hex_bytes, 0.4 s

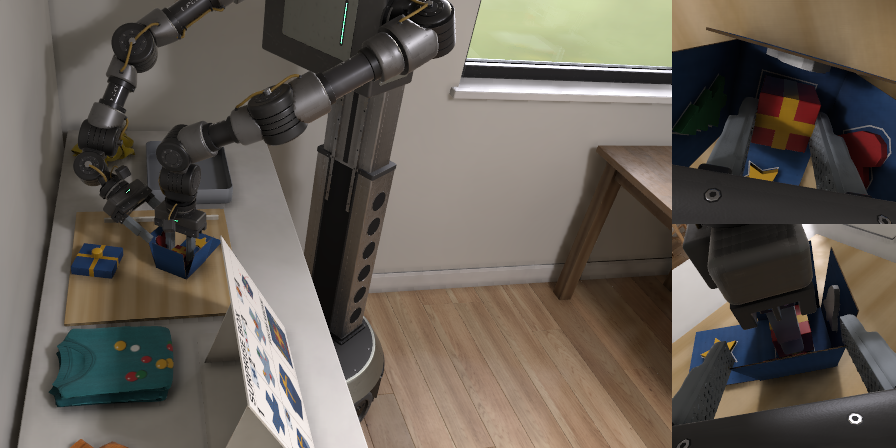R -296 943 1291, 82 46 -33, -38 0 -93, 82. L -240 993 1268, 0 100 0, -94 0 33, 39. Base. Camera 1040, 8 56 82, 99 -14 0

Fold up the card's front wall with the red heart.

7FF8167FB8598047D31E1800800800800800800B28800800800
